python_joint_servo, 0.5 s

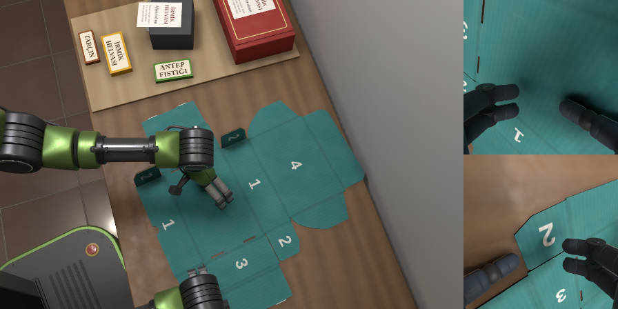R joints 10 -5 101 -12 -96 -90, 433 -241 14, 10 46 -88, 18 87 47, 44, tips 0 -31 129, 12 31 131, -12 31 131. L joints -27 23 65 -8 -96 -47, 558 -58 14, 14 -46 -88, -24 84 -48, 41, tips 0 28 127, 12 -30 131, -12 -30 131. Torso joints 729. Base. Camera 433 -381 1208, 16 31 -94, 89 -46 0
right.servo_j([0.176, -0.082, 1.762, -0.213, -1.682, -1.567])
right.gripper.move(0.044)
right.move_thumb(0.000, -0.031, 0.129)
right.move_index(0.012, 0.031, 0.131)
right.move_middle(-0.012, 0.031, 0.131)
left.servo_j([-0.468, 0.399, 1.142, -0.146, -1.671, -0.823])
left.gripper.move(0.041)
left.move_thumb(0.000, 0.028, 0.127)
left.move_index(0.012, -0.030, 0.131)
left.move_middle(-0.012, -0.030, 0.131)
torso.move(0.729)
base.move(0.000, 0.000, 0.000)

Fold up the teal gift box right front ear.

right.servo_j([0.138, -0.081, 1.808, -0.213, -1.739, -1.541])
right.gripper.move(0.045)
right.move_thumb(0.000, -0.032, 0.130)
left.servo_j([-0.460, 0.396, 1.102, -0.127, -1.617, -0.828])
left.gripper.move(0.061)
left.move_thumb(0.000, 0.054, 0.134)
left.move_index(0.012, -0.031, 0.130)
left.move_middle(-0.012, -0.031, 0.130)
torso.move(0.728)
